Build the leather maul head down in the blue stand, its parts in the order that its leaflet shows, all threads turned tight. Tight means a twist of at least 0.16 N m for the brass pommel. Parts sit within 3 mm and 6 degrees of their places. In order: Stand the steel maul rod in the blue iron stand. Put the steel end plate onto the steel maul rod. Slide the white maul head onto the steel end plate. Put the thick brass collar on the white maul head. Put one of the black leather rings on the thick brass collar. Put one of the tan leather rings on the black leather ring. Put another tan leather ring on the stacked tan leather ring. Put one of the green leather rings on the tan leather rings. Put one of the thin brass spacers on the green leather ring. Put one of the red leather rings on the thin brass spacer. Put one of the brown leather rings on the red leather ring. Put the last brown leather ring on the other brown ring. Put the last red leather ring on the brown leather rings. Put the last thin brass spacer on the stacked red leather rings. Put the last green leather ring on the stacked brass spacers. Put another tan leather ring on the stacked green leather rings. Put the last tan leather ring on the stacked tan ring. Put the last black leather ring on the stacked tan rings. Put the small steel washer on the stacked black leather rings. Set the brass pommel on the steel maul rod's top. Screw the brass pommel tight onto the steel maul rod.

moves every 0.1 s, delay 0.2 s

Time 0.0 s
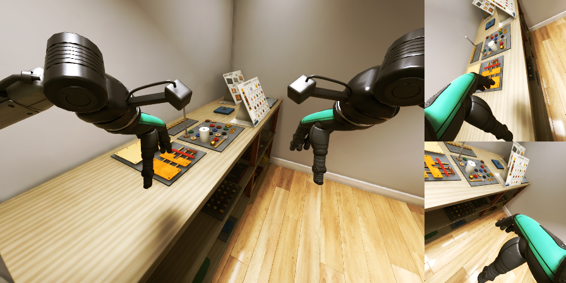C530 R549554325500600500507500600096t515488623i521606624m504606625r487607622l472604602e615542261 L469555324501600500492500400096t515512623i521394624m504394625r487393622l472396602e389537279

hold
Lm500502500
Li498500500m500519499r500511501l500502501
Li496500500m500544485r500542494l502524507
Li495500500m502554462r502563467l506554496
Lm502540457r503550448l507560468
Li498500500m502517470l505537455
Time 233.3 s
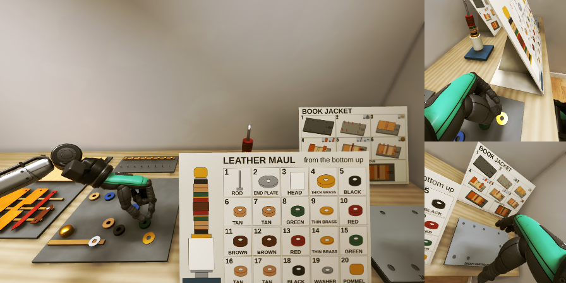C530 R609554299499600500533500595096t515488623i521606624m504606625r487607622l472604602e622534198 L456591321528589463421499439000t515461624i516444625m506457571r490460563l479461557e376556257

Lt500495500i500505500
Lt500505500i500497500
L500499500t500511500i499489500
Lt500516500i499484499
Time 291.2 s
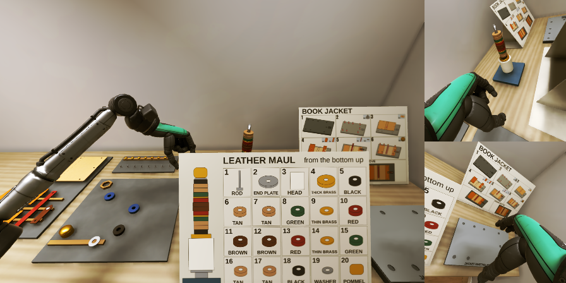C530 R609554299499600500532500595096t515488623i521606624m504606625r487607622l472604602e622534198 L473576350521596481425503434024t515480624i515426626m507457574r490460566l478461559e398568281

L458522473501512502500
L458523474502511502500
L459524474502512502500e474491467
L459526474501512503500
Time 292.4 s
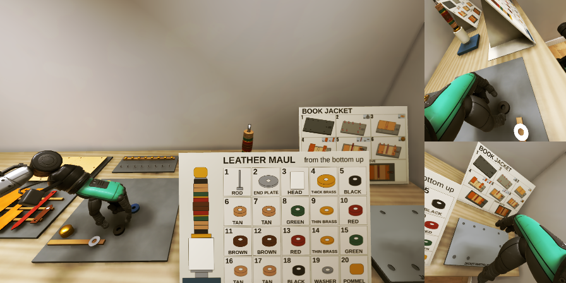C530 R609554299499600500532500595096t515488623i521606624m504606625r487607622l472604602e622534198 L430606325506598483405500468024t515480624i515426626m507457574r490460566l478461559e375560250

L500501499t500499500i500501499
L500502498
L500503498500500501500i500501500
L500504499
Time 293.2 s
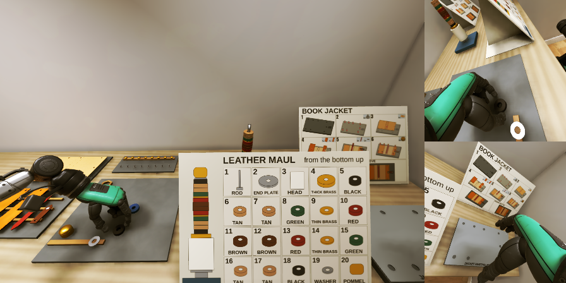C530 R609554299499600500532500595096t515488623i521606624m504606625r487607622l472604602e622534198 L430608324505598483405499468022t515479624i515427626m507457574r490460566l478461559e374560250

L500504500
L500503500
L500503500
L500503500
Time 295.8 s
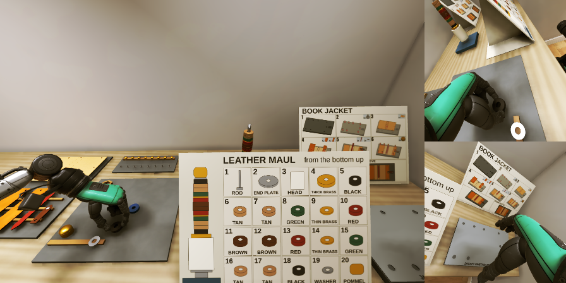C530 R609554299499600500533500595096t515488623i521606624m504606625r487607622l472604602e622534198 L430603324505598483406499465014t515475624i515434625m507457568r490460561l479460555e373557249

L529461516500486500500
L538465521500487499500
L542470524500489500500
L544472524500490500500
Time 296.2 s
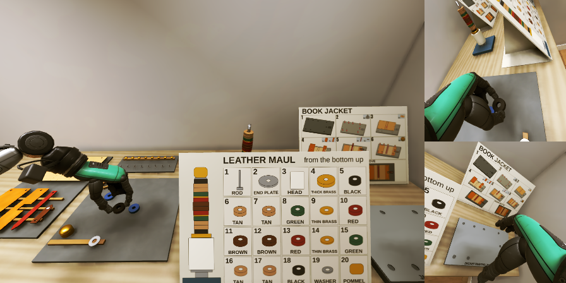C530 R609554299500600500533500595096t515488623i521606624m504606625r487607622l472604602e622534198 L439587329508598485415499448014t515475624i515434625m507457567r490459560l479460554e377560256

L545473524501490500500
L545474524501489500500
L544475524500488500500t500494499i500505499r500499499
L545475524500488500500t500493499i500506499m500499499l500500499
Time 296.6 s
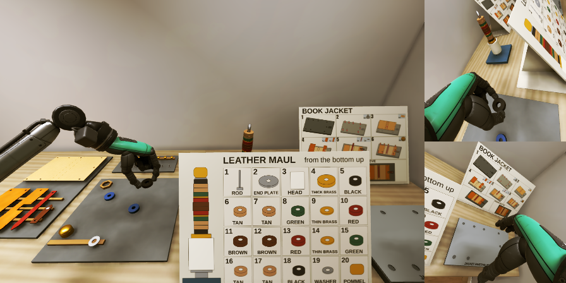C530 R609554299500600500533500595096t515488623i521606624m504606625r487607622l472604602e622534198 L456576338511598486422499437014t515475624i515434625m507457567r490459560l479460554e386564270

L545475524501488500500t501492499i501507499m500499498r500499498
L545475524501489500500t501492498i501508498m500499498r500499498l500499498
L545475524501490499500m500499498r500499498e537481529
L544475524501491500500m500500498r500499498l500499498
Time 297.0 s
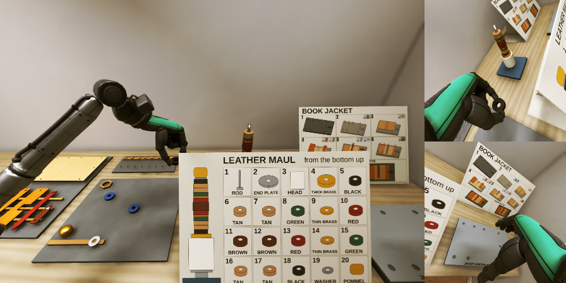C530 R609554299500600500533500595096t515488623i521606624m504606625r487607622l472604602e622534198 L477564349513598488436499423014t515474624i515434625m507456566r490458559l478459553e405560290

L544476524501491500500
L545476525501491500500
L546477525501490499500
L545479525501489499500
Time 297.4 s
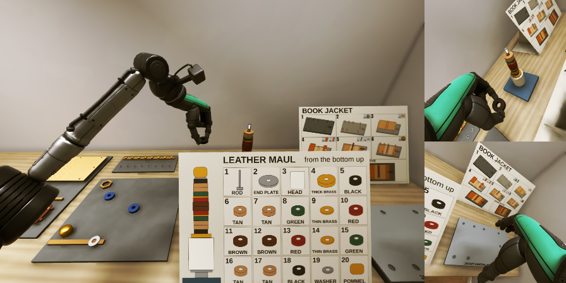C530 R609553299500600500533500595096t515488623i521606624m504606625r487607622l472604602e622534198 L497553359514598490446499416014t515474624i515435625m507455563r490457556l478458551e424550300

L543486524501489500500
L539493522501490500500
L530502517
L520508512
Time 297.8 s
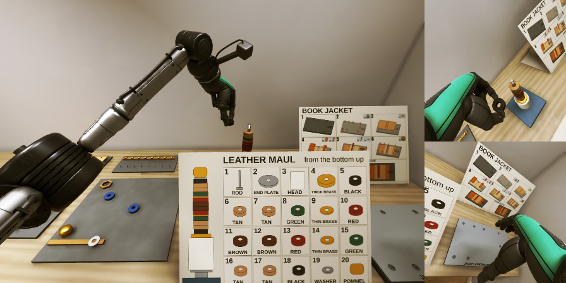C530 R609554299500600500533500595096t515488623i521606624m504606625r487607622l472604602e622534198 L514546368515598492458499409014t515474624i515435625m507455563r490457556l478458551e440541303

L509507507
Lt500493499i501507499
Lt500496499i501504499m500500501r500500501l501500501
Lm500500502r500501502l501501502
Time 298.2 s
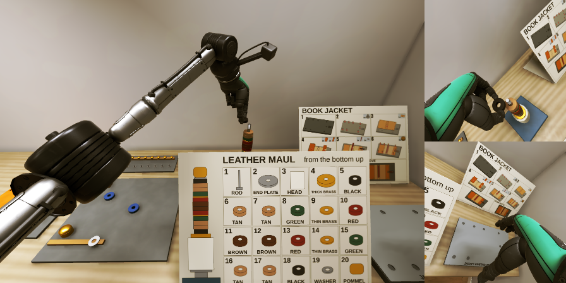C530 R609554299499600500532500595096t515488623i521606624m504606625r487607622l472604602e622534198 L523547374516598493463499407014t515474624i515435625m507455563r490457556l478458551e450537302

Lm499500503r500501503l501501503
L500501500500499500500m499500503
L501501500
L502500499
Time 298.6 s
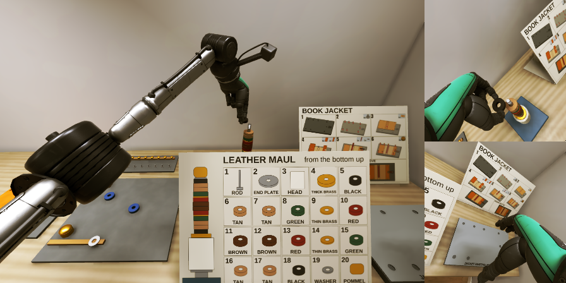C530 R609554299499600500532500595096t515488623i521606624m504606625r487607622l472604602e622534198 L523547374516598493463500407015t515475624i515434625m506456566r490458559l479459553e450538302

L504500499
L505500498
L506500498
L505500499
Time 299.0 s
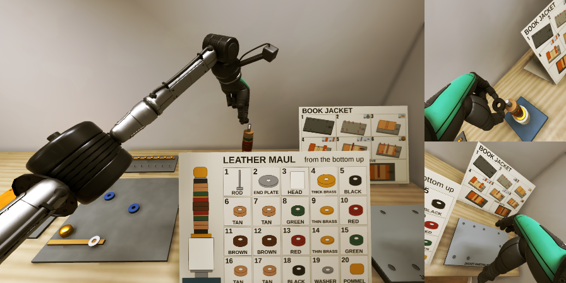C530 R609554299499600500533500595096t515488623i521606624m504606625r487607622l472604602e622534198 L524548374516598493464500407015t515475624i515434625m506456567r490458560l479459554e451538302

L505500499
L504500499
L505500499501499500500
L505501499
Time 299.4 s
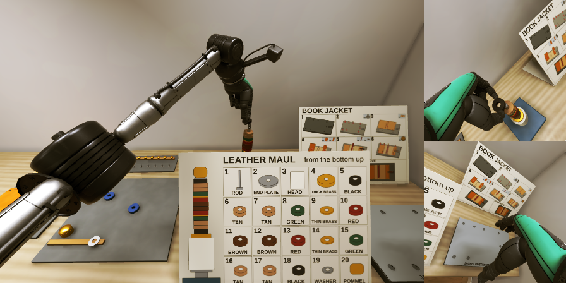C530 R609554299499600500533500595096t515488623i521606624m504606625r487607622l472604602e622534198 L527548373516598493463500407015t515475624i515434625m506456567r490458560l479459554e453537302

L504501499
L501501499
L500502500
L499505500
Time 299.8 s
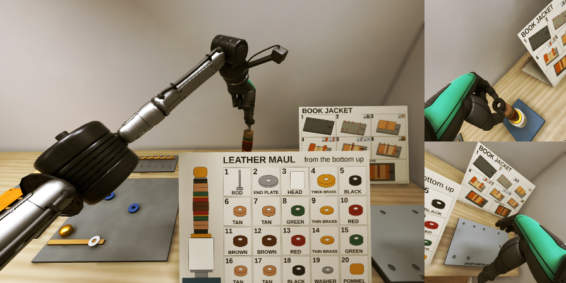C530 R609554299499600500532500595096t515488623i521606624m504606625r487607622l472604602e622534198 L529548373516599494464500407015t515475624i515434625m506456567r490458560l479459554e454538302

L500506500
L500505500
L500505500
L500505500
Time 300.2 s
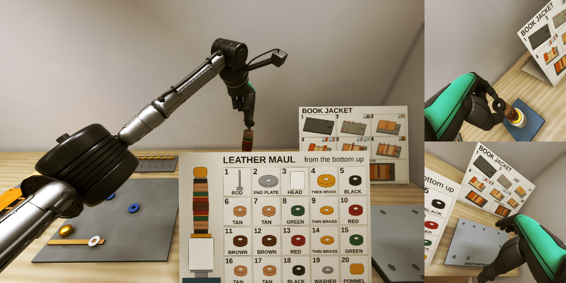C530 R609554299499600500532500595096t515488623i521606624m504606625r487607622l472604602e622534198 L528550373516599494464500407015t515475624i515434625m506456567r490458560l479459554e453539302

L500504500
hold
hold
L499501499499500499500
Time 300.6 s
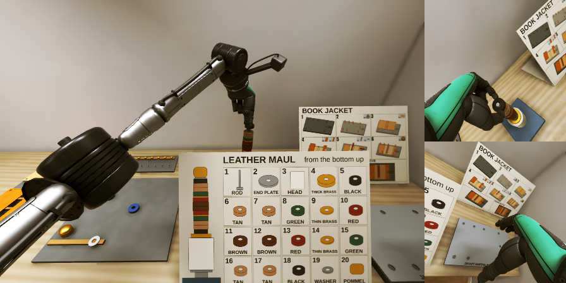C530 R609554299499600500532500595096t515488623i521606624m504606625r487607622l472604602e622534198 L529552373516599494464500407015t515475624i515434625m506456567r490458560l479459554e453540302

L498506500497500493500
L497510500495500488500
L497508501496500490500t501496500i500504500m500500501r500500501l500501501
hold
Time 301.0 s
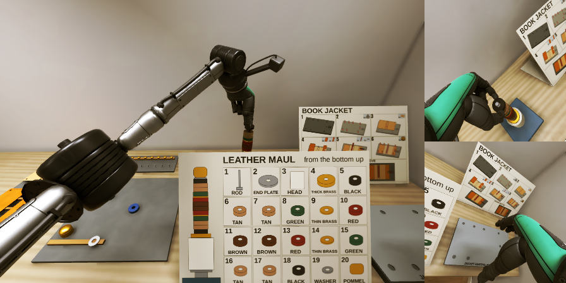C530 R609554299499600500532500595096t515488623i521606624m504606625r487607622l472604602e622534198 L528553373520598492464500407015t515475624i515434625m506456567r490458560l479459554e451542302

hold
hold
hold
hold
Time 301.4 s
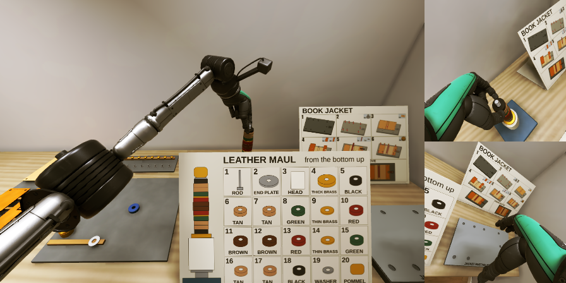C530 R609553299499600500532500595096t515488623i521606624m504606625r487607622l472604602e622534198 L528555373529595489464500407015t515474624i515434626m506456567r490458561l478460555e449546302

hold
L499500499
hold
hold
hold
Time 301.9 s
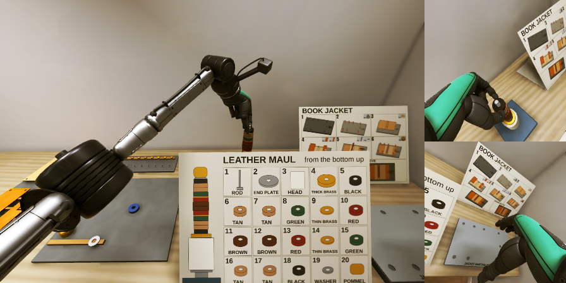C530 R609554299499600500532500595096t515488623i521606624m504606625r487607622l472604602e622534198 L528555373528595489464500407015t515474624i515434626m506456567r490458561l478460555e449546302

Lt500498499i500502499
Lt499500500i500501500
Lt500501500i500499500
L500499500t500502500i500498500
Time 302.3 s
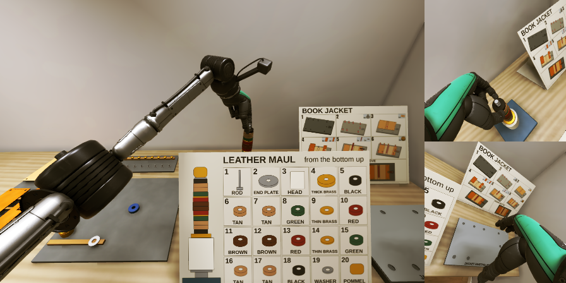C530 R609554299499600500532500595096t515488623i521606624m504606625r487607622l472604602e622534198 L528555373528595489464500407015t515475624i515433626m506456568r490458561l478460555e449546302

Lt500502500i500498500
Lt500503500i500497500
Lt500504500i500494500m500500502r500500502l500500502
Lt500502500i500496499r500502503l500501502
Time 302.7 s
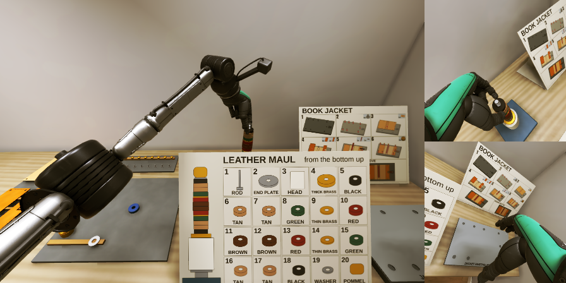C530 R609554299499600500532500595096t515488623i521606624m504606625r487607622l472604602e622534198 L528555373528595489464500407018t515477624i515431626m506456568r490458561l478460555e449546302

Lm500500502r500502503l501501503
Lm500501504r500501503l500500502
Lm500501504l500500502
hold
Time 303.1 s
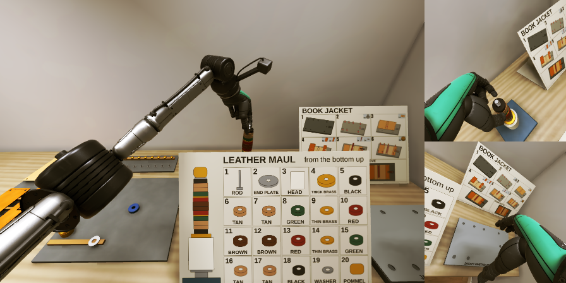C530 R609554299499600500532500595096t515488623i521606624m504606625r487607622l472604602e622534198 L528555373528595489464500407023t515479624i515427625m506456571r490460564l479461558e449546302

L494497502i500501500r500500501e494496500
L482492506m500500501
L471490507500503500500
L465494503500508500500
